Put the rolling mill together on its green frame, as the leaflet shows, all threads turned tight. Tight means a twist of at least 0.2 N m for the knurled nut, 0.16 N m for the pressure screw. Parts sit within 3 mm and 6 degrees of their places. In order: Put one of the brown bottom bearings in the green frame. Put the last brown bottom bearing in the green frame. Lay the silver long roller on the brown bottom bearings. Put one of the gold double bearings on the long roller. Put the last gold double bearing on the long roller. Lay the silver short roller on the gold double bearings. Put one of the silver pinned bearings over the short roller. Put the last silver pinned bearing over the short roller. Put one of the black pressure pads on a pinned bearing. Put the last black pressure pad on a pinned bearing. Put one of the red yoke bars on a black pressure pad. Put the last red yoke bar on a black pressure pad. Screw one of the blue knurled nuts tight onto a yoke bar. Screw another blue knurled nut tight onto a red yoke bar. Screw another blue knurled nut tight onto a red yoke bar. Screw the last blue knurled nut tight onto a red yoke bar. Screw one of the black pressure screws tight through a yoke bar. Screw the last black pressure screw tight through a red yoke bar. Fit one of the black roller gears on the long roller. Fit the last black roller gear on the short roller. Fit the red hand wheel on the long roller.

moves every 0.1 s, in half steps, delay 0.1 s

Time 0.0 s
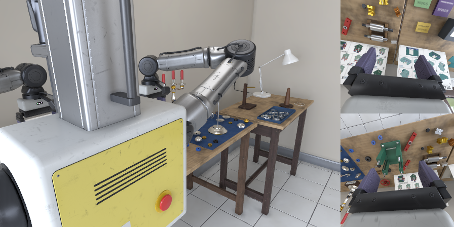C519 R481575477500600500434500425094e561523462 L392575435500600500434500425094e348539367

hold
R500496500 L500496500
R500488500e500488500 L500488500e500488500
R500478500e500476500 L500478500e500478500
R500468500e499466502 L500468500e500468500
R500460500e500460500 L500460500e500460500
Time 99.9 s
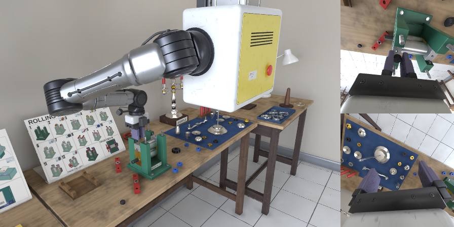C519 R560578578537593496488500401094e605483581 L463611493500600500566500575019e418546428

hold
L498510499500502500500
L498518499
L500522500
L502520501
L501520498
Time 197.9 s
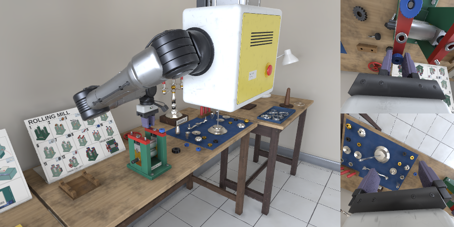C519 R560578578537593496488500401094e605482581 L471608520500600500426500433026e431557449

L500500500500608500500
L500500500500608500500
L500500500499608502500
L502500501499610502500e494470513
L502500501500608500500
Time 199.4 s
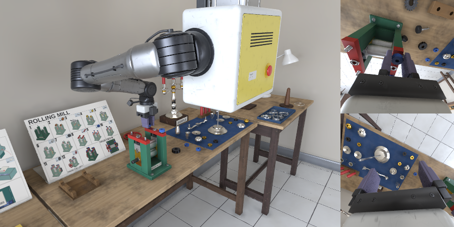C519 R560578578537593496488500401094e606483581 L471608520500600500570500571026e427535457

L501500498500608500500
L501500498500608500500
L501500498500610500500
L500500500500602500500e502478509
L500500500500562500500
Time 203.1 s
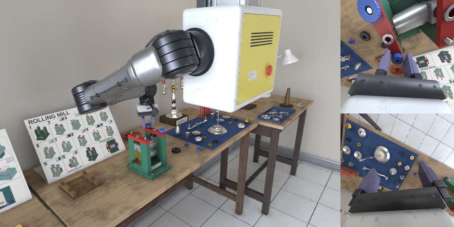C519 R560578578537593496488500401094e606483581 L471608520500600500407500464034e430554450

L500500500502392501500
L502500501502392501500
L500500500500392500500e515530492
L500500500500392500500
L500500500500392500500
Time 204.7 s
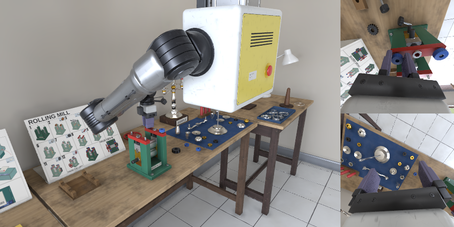C519 R560578578537593496488500401094e606483581 L471608520500600500550500414026e438568446

L500500500500546500500
L500500500500586500500
L500500500500604500500e479464508
L500500500500608500500
L500500500500608500500
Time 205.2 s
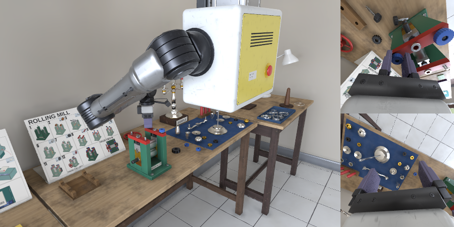C519 R560578578537593496488500401094e606483581 L471608520500600500509500400026e434563447

L500500500500608500500
L500500500500610500500e484464512
L500500500500608500500
L500500500500608500500
L500500500500610500500
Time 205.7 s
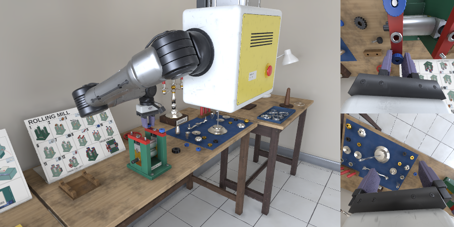C519 R560578578537593496488500401094e606483581 L471608520500600500414500450026e430554450

L500500500500608500500e490466512
L500500500500608500500
L500500500500608500500
L500500500499610502500
L500500500499610502500
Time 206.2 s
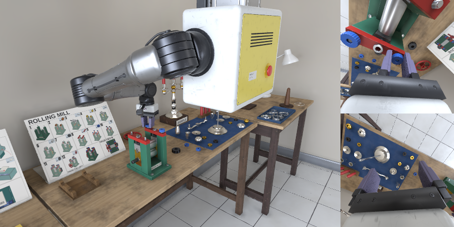C519 R560578578537593496488500401094e606483580 L471608520500600500412500548026e428547453

L500500500500608500500e497470511
L500500500502608501500
L500500500502608501500
L500500500500608500500
L500500500500608500500
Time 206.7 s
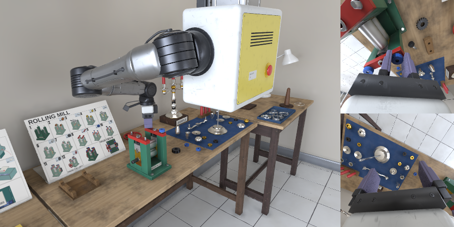C519 R560578578537593496488500401094e605483581 L471608520500600500496500600026e427540455

L500500500500610500500e500476513
L500500500502608501500
L500500500502608501500
L500500500500608500500
L500500500500608500500e501474511
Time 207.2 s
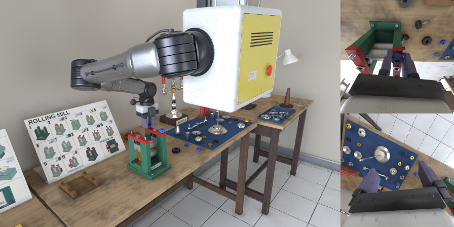C519 R560578578537593496488500401094e606483581 L471608520500600500577500563026e427534458

L500500500500610500500
L500500500500608500500
L500500500500600500500
L500500500500564500500
hold
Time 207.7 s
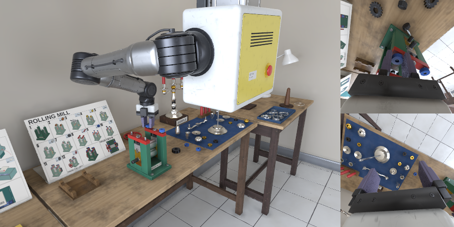C519 R560578578537593496488500401094e606483581 L471608520500600500591500459026e427529460

hold
hold
L500500500500500500510
L500500500500500500508
hold
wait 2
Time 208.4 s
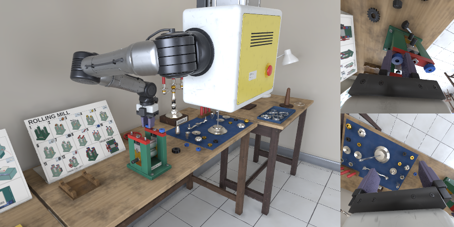C519 R560578578537593496488500401094e606483581 L471608520500600500587500450030e427529460

hold
L500500500500476500500
L500500500500432500500
L500500500500402500500e499510496
L500500500500392500500
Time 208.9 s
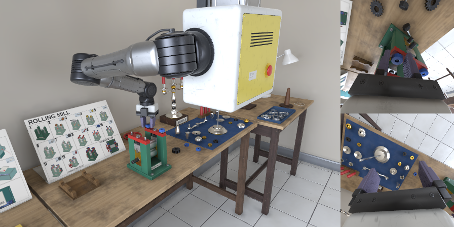C519 R560578578537593496488500401094e606483581 L471608520500600500598500482034e427530459

L500500500500392500500
L501500498500392500500
L500500500500392500500
L500500500500392500500e500516494
L500500500500392500500
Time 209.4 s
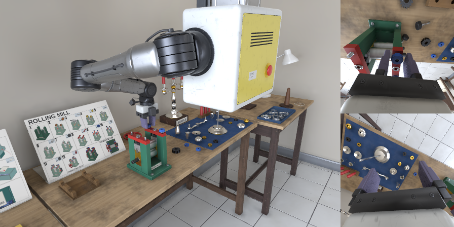C519 R560578578537593496488500401094e606483581 L471608520500600500567500574034e427535457

L500500500500392500500
L500502500500392500500
L499500502500392500500
L500500500500392500500e502520492
L500500500500392500500
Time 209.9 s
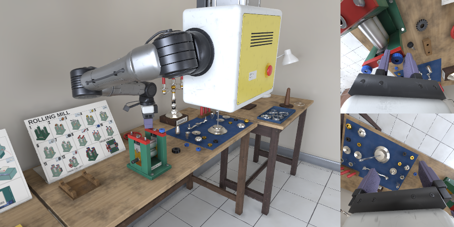C519 R560578578537593496488500401094e606483581 L471608520500600500471500596034e427541455

L500500500500392500500
L500502500500390500500
L502500501500392500500e504520493
L500500500500392500500
L500500500500392500500
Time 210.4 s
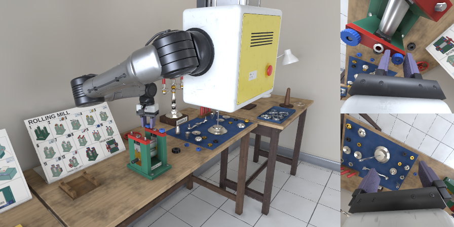C519 R560578578537593496488500401094e606483581 L471608520500600500403500524034e428547452

L501502498500392500500
L500500500500392500500
L500500500502392501500e509526490
L500500500502392501500
L500500500501392498500
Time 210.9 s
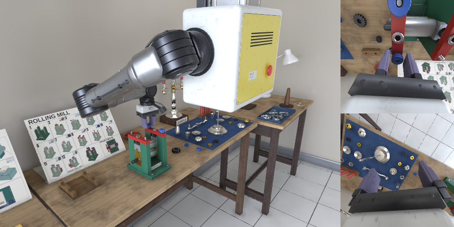C519 R560578578537593496488500401094e606483581 L471608520499600500429500429034e431555450

L500500500501392498500
L500500500500392500500e515530492
L500500500500392500500
L500500500500392500500
L502502501500416500500
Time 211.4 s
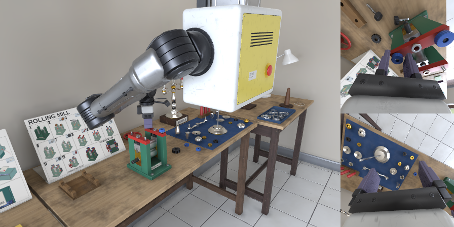C519 R560578578537593496488500401094e606483581 L471608520500600500514500401034e435564447

L502502501500460500500
hold
hold
L500500500500500500466
hold
hold
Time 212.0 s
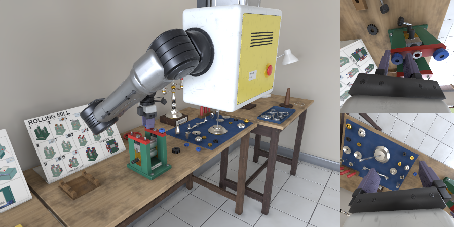C519 R560578578537593496488500401094e606483581 L471608520500600500550500414034e438569446

hold
hold
hold
hold
hold
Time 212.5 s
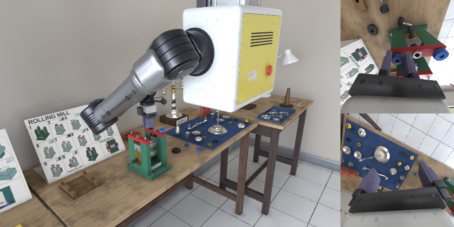C519 R560578578537593496488500401094e606483581 L471608520500600500550500414026e438569446

L500500500500526500500e491486503
L500500500500568500500
L500500500500598500500
L500500500500608500500e478462510
L500500500500608500500
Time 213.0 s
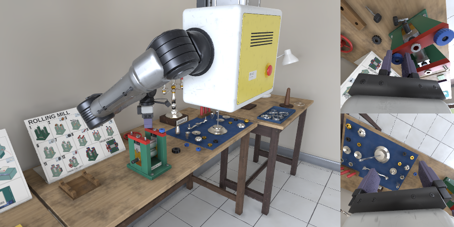C519 R560578578537593496488500401094e606483581 L471608520500600500498500400026e435564447

L500500500499608502500
L500500500501608502500
L500500500500608500500e486466511
L500500500500608500500
L500500500500608500500
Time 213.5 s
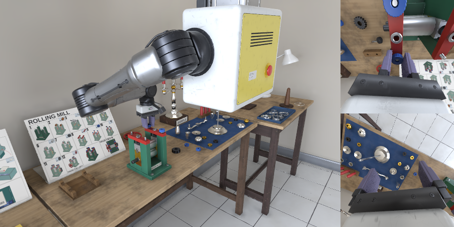C519 R560578578537593496488500401094e606483581 L471608520500600500414500450026e431555450

L500500500500608500500
L500500500500608500500e492468512
L500500500499608502500
L500500500499608502500
L502500501499608502500
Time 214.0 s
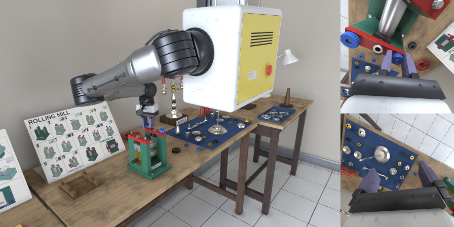C519 R560578578537593496488500401094e606483581 L471609520500600500412500548026e428547452

L502500501499610502500
L500500500500610500500e496468513
L500500500500610500500
L500500500500586500500
L500500500500542500500
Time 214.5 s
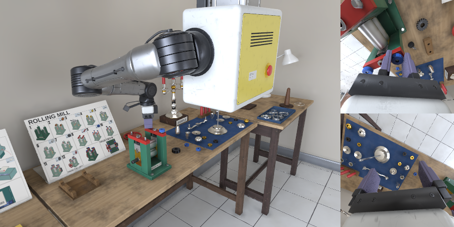C519 R560578578537593496488500401094e606483581 L471609520500600500492500600027e427540455

hold
hold
L500500500500542500500
L500500500500576500500
L500500500500558500500
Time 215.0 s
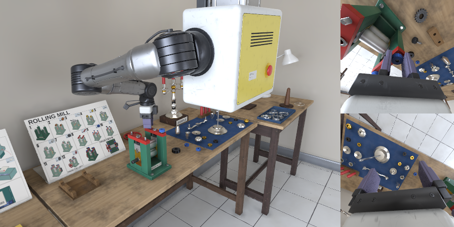C519 R560578578537593496488500401094e606483581 L471609520500600500514500599026e427538456

hold
hold
hold
L500498500500502500510
hold
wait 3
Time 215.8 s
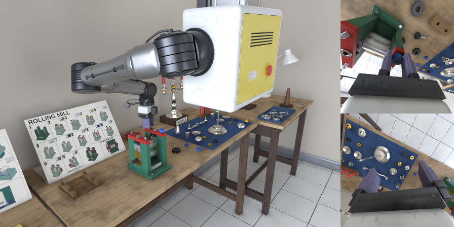C519 R560578578537593496488500401094e606483581 L471609520500600500538500592029e427537456

hold
hold
hold
L500470500
L500438500
L499426502e488452498
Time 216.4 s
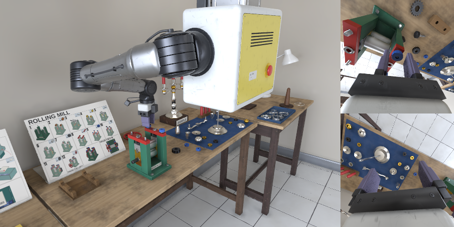C519 R561578578537593496488500401094e606483581 L472604520500600500539500592036e426536456

L500432500
L502458501
L500486500
hold
hold
hold
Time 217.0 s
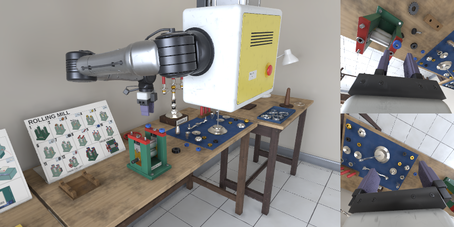C519 R560578578537593496488500401094e605483581 L471592520500600500539500592036e424527456

B500495502
B500486506
B500475511
B500464515
B500455518
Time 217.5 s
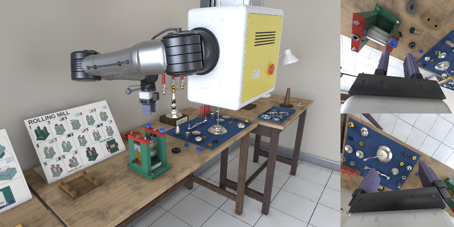C519 R562578583537593496491500400094e607482586 L474592524500600500536500593036e428527458

B499448521
B497442523
B496438525
B495435527
B494433528
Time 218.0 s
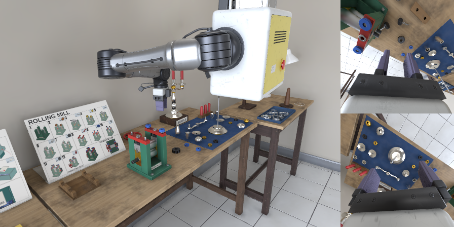C519 R571578607538593500499500400094e615482611 L489592540500600500528500596036e447527470

B492434527
B491437526
B491441524
B490447522
B490454519
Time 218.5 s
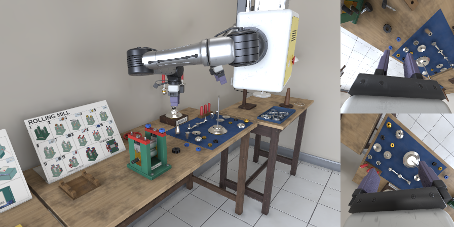C519 R580578630538593503508500400094e624482642 L504592556500600500520500598036e471527484

B492463516
B494472512
B496482508
B498492503
hold
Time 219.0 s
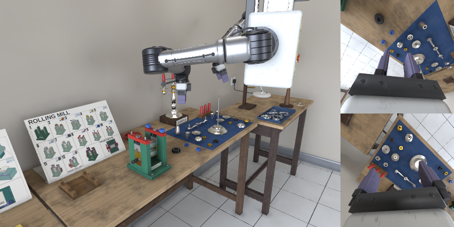C519 R586578644537593505514500401094e628482657 L515592566500600500514500599036e485527491

hold
hold
hold
L506506495500490500500
L507516492500478500503
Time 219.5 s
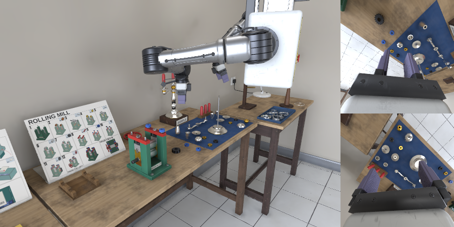C519 R586578643537593505514500401094e629483657 L514592565500600500513500599036e485527491

L509536490500470500500
L509554490500466500500
L510564488500466500500
L509566490500466500500
L509566490500466500500
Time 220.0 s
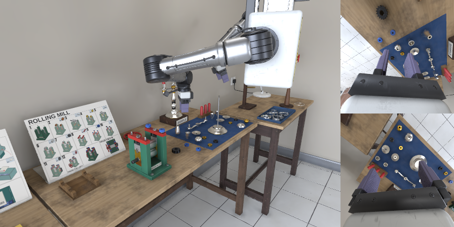C519 R586578644537593505514500401094e629483658 L517605562500600500483500599039e486535490

L509566492500466500503
L507566492500466500500
L507564492500466500500
L507564492502466501500e515540498
L506566494502466501500
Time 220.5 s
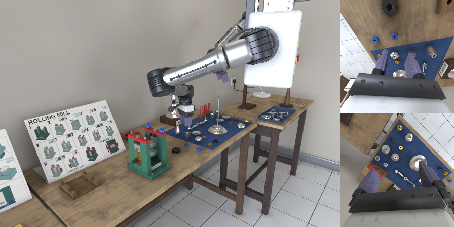C519 R586578644537593505514500401094e629482658 L519623560500600500452500588042e490549489

L506566494500466500500
L506564494500466500500
L505560497500468500500
L503554497500474500500
L501540498
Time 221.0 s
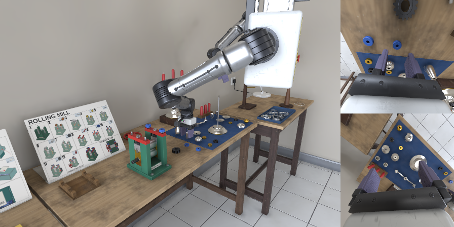C519 R586578643537593505514500401094e629483658 L520641559500600500428500569042e496560488

L500528500500496500500
L498514501
L500506500
L500502500
hold
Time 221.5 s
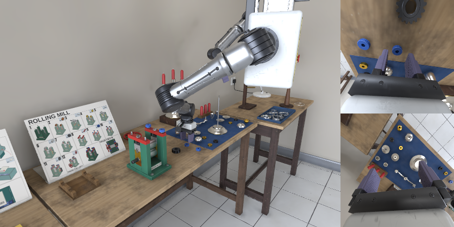C519 R586578644537593505514500401094e629483658 L521646558500600500425500566042e499564488

hold
L499514498
L499530496
L501534496
L500530500
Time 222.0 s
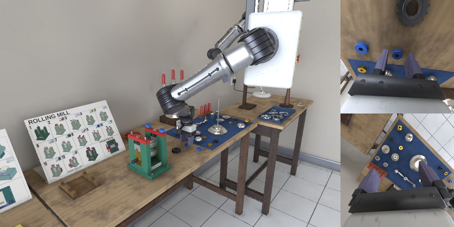C519 R586578643537593505514500401094e629483658 L520651558500600500425501566042e500566488

L498518501
L500506500
hold
L500500500500500500460
L500500500500500500460
L500498500500500500460
hold
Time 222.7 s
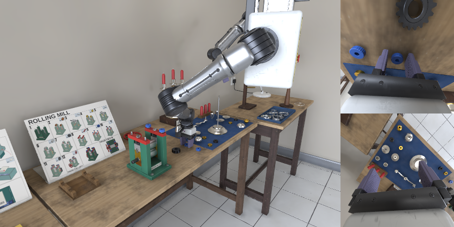C519 R586578644537593505514500401094e629483658 L520654558500600500425500566042e502568489

L500500500500500500460
hold
hold
hold
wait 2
L500466500500492500500e485480495
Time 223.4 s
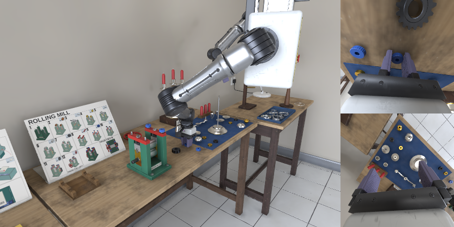C519 R586578644537593505514500401094e629483658 L520654558500600500425500566026e502568489

L499428498500484500500e471464487
L485408489500474500500e464456473
L473408479500468500500
L460414467500466500500
L450420458500466500500
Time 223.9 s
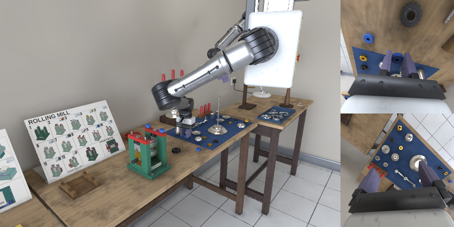C519 R586578644537593505514500401094e629482658 L518636556500600500414500552026e494560483

L442426451500466500500
L438432448498466499500
L435438445498466499500
L434442442500468500500e482454430
L432444442500468500500
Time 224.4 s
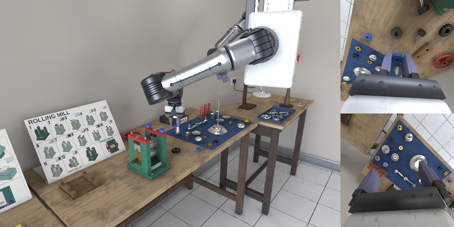C519 R586578644537593505514500401094e629482658 L502616542500600500402500522026e487549465

L432448442500466500500
L432452442500466500500
L429452439500466500500
L427456438500466500500
L425460438500468500500
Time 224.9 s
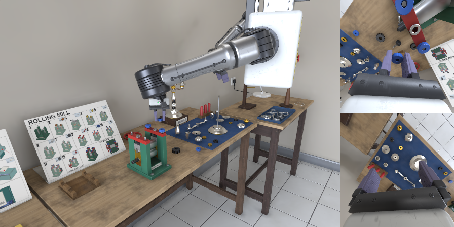C519 R586578644537593505514500401094e629483658 L483602526500600500401500490026e486538446

L425466436498468499500
L424472435498466499500
L424484435500466500500e511480457
L427498438500468500500e510486466
L446522452500472500500e508502480
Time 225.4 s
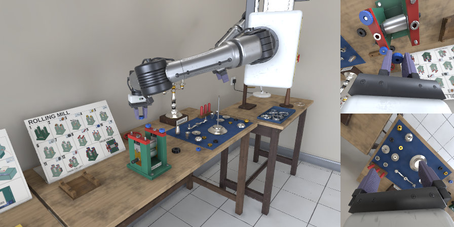C519 R586578644537593505514500401094e629482658 L463593508500600500409500459026e488532432

L467544471500478500500e503512497
L486544490e501514504
L496532499499498502500
L500518500
hold
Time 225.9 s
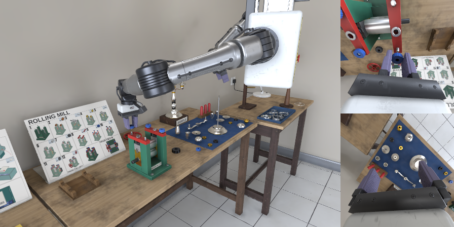C519 R586578644537593505514500401094e629483658 L454602501500600500416500445026e489534430

hold
L500500500
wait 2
L500508500
L500518500
L502522501
